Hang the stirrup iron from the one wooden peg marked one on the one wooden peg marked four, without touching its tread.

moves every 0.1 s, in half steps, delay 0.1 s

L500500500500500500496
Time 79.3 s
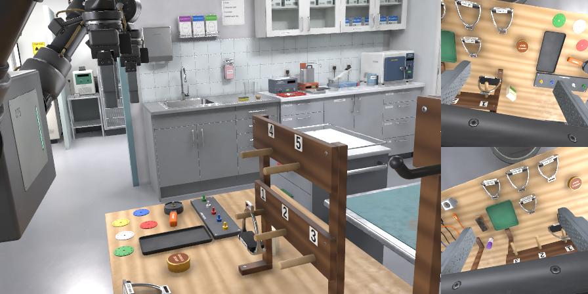C515 R453525441500600500480500598110e462456377 L449532505500600500480500598110e420462562

R500500496 L506508497502500496500e498496498
R501500490e493496487 L514520497503500492493e495492492
R504500478e483490472 L527542493504498483500e507496487
R507500465e473488456 L541564488506496475496e530506481
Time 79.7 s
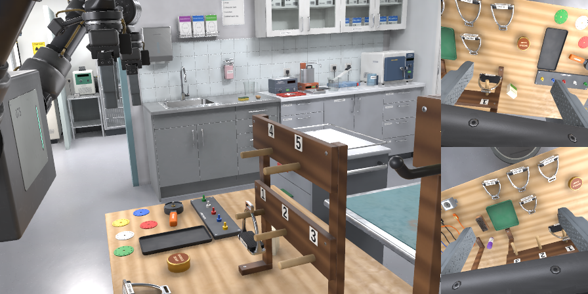C515 R453525440500600500480500598110e460456375 L452536504505600501479500598103e420461560

R509498453e479492448 L555582484507496471500
R512500444e486502443 L562592482507498469497
R514500438e490506439 L566598481507498469500
R516502436e475502434 L568600481509498469496
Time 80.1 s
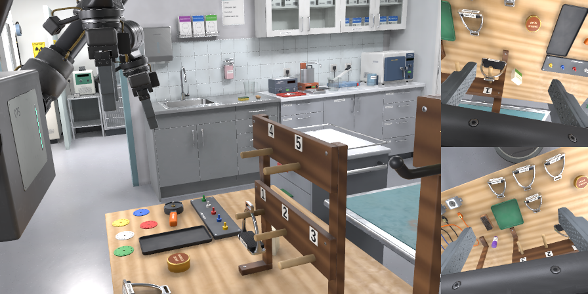C515 R455525430500600500480500598110e457455364 L463553501524597507477499597096e432466554

R514500436e469500435 L566598481509498469500e585536423
R512498438e472504441 L562598482507498467497e577532406
R508498443 L562596482507498467500e574536396
R509498449 L563594484507496467496e580554393
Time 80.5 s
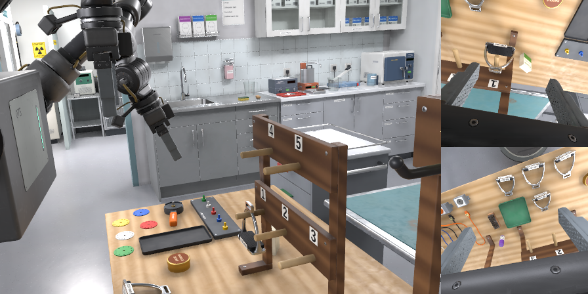C515 R457525418500600500480500598110e452456352 L475572498543590512475499597089e448473537

R508500461 L565592485509498467500e575562386
R507500473 L567590487509498467497e566568381
R505502485 L569586491509498467500e558580383
R501500494 L568580493507496467496e554594398
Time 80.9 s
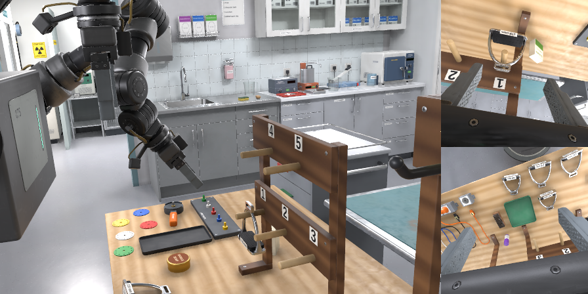C515 R459525412500600500480500598110e451458347 L488589496559578518473499596082e461486516

L568574495507498467500
L568568499509498469497
L561554504507498471500
L549536507506498477500
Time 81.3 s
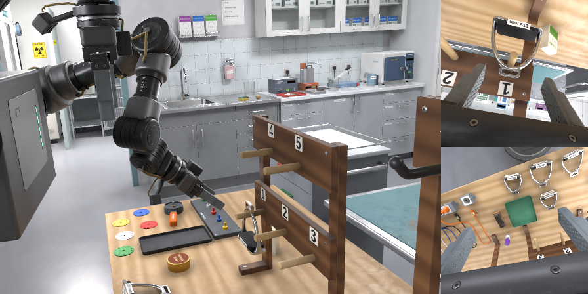C515 R459525412500600500480500598110e451458347 L501602495573564523471500596075e468504502

L531518507504500483500
hold
hold
hold
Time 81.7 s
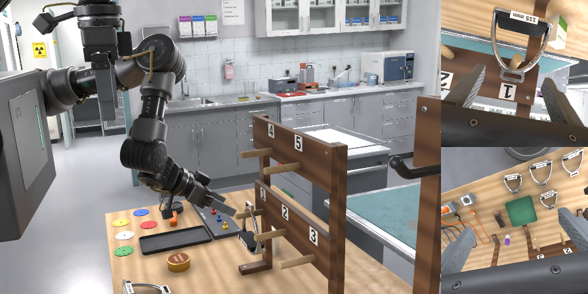C515 R459525412500600500480500598110e451458347 L505604496577559524471500596075e469509499

hold
L515504505500498500497
L529508509500498500495
L548512515
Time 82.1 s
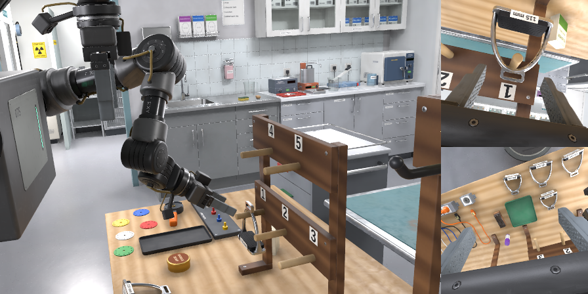C515 R459525412500600500480500598110e451458347 L507605497577558525470500595070e470510501

L556514520e510522579
L557512522e507520586
L550510521498502500496e504522578
L542506514500502500500e501514550
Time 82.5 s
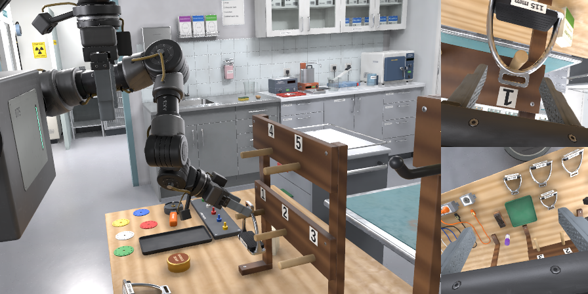C515 R459525412500600500480500598110e451458347 L517607500577559524470500595066e471513514

L531502509
L516500502500500500500
hold
hold
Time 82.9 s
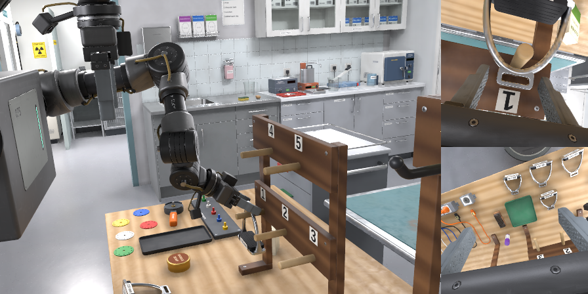C515 R459525412500600500480500598110e451458347 L521608501577559524470500595066e471515519

L500500502500500500460
L500500502500500500460
L500500502500500500460
L500500500500500500460
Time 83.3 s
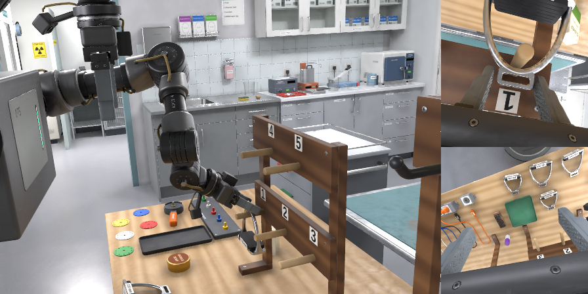C515 R459525412500600500480500598110e451458347 L522608502577559524470500595042e471514519

L500500500500500500460
L500500500500500500490
L500500500500500500490
L500500500500500500490
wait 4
L496486498
L487472495
L465466488
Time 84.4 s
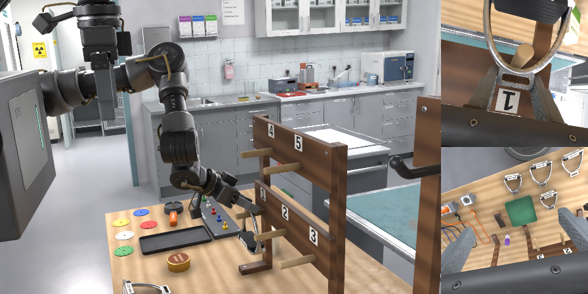C515 R459525412500600500480500598110e451458347 L521607502577559524470500595043e471513519

L437472478
L419478470e496484422
L420472468e487468395
L444446465e476438406
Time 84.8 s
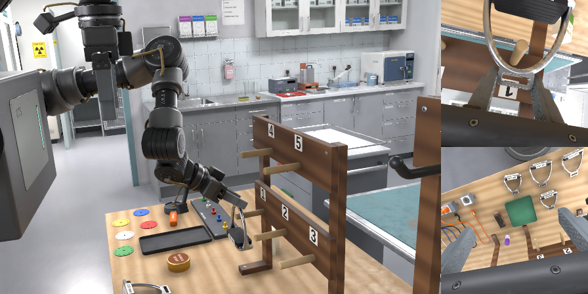C515 R459525412500600500480500598110e451458347 L510602497577559524470500596043e470508507

L472414465e460400428
L496390464e450382463
L506382463e447386489
L512378463e449398513
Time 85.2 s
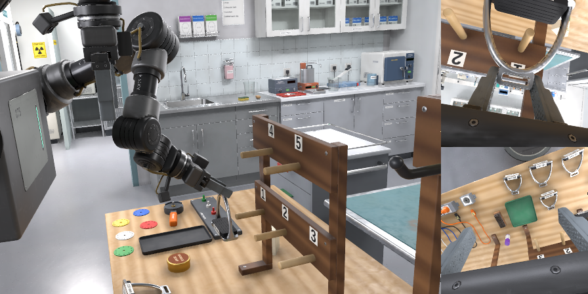C515 R459525412500600500480500598110e451458347 L504587491577559525470499595043e461489498

L514378464e448408519
L517382466e448418519
L519392468e452432519
L522418478e468456519
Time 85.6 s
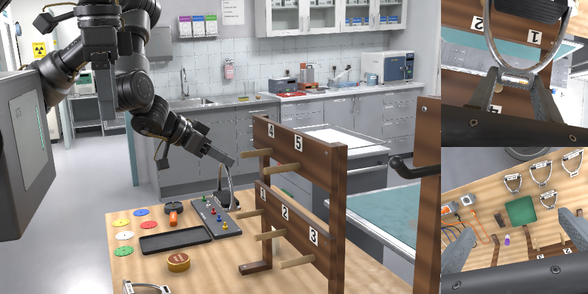C515 R459525412500600500480500598110e451458347 L507565484576559525470499595043e452473502

L523450492e484478518
L518478500e495492511
Le498498504
hold
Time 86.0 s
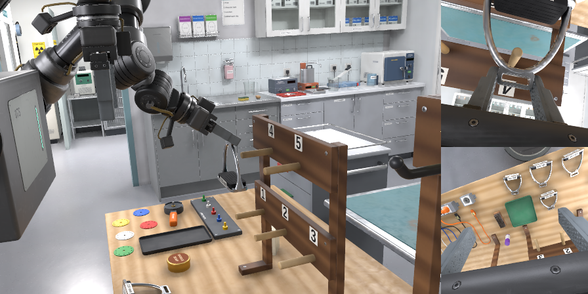C515 R459525412500600500480500598110e451458347 L511556482577559524470500595043e450470504

L498496498
hold
L504496502
L521500508
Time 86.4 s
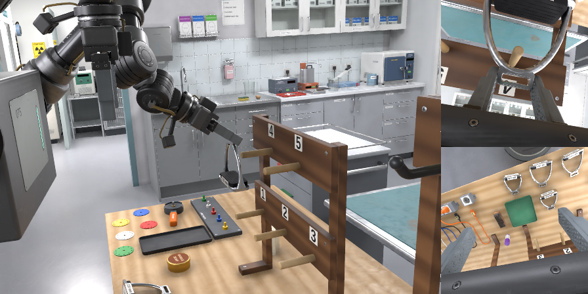C515 R459525412500600500480500598110e451458347 L511556482577559524470499595043e450470505

L542502516
L558504520
L562508520
L556512518
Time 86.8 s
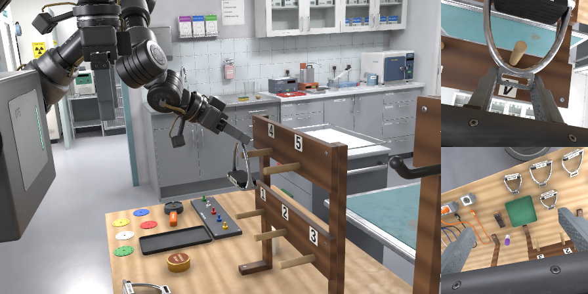C515 R459525412500600500480500598110e451458347 L521557485577559525470499595043e454474509

L541516512
L521518506
L504516500
L496508500
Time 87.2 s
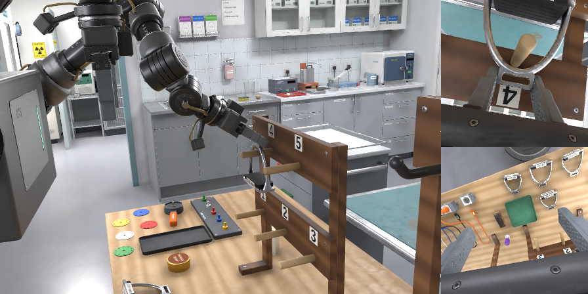C515 R459525412500600500480500598110e451458347 L527561487577559524470500595043e457479511

hold
hold
hold
hold
hold
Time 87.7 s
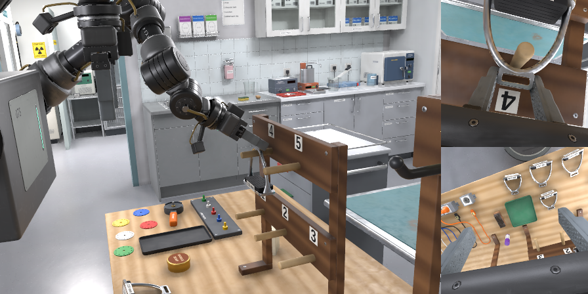C515 R459525412500600500480500598110e451458347 L527562487577559524470500595043e457479511

L500498500500500500526
hold
hold
hold
hold
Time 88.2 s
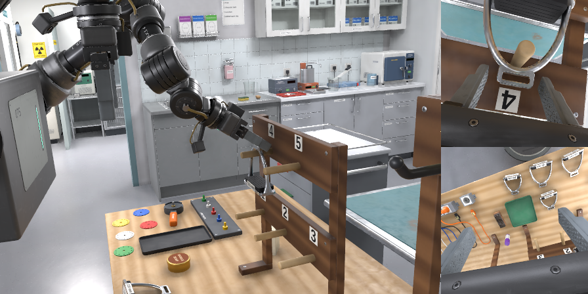C515 R459525412500600500480500598110e451458347 L527561487577559524470500595069e457479511

hold
L494500497
L483496494
L465492488
L444486484
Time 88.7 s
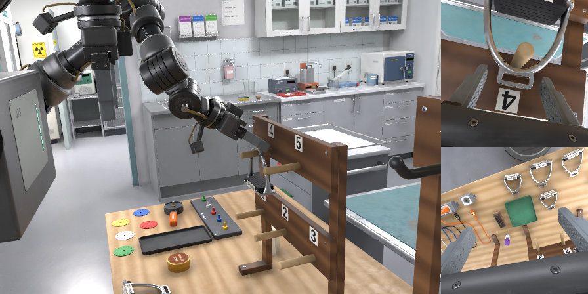C515 R459525412500600500480500598110e451458347 L525561486577559524470500595069e456478510

L430482479e472464467
L425480475
L433482479
L450488483e472472467
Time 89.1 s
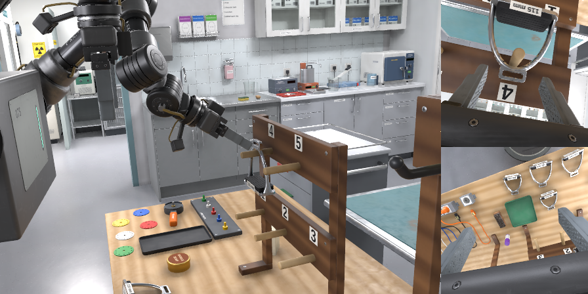C515 R459525412500600500480500598110e451458347 L512558482577559524470500596069e451471504

L471494493e477478474
L488498497
L496500500500500500500
hold
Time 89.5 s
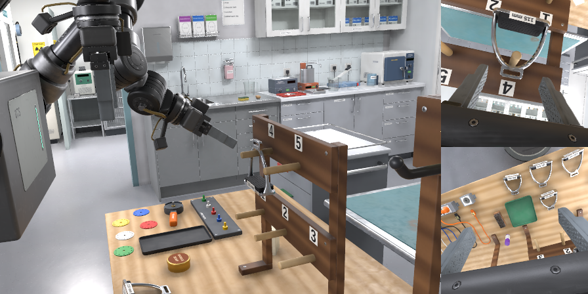C515 R459525412500600500480500598110e451458347 L507556481577559524470500595069e448468500

hold
hold
hold
hold
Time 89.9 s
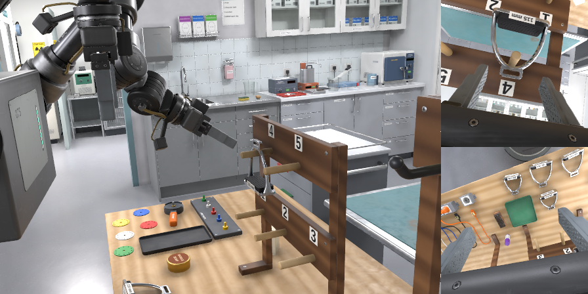C515 R459525412500600500480500598110e451458347 L507557481577559524470500595069e448468500

hold
hold
hold
hold
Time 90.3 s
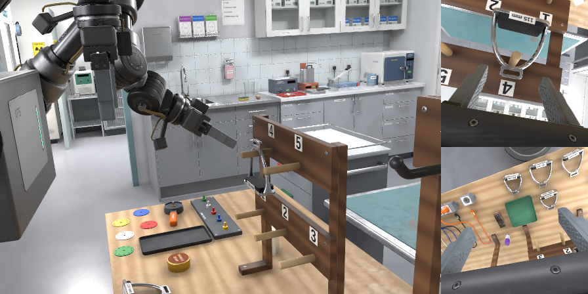C515 R459525412500600500480500598110e451458347 L507557481577559524470500595069e448468500

done
